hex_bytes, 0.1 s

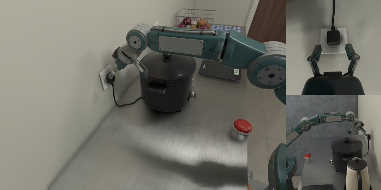R -131 367 568, -56 79 26, -41 1 -91, 54. Camera 572, -4 66 75, 100 6 0

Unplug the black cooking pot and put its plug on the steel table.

8058078908028098004A1
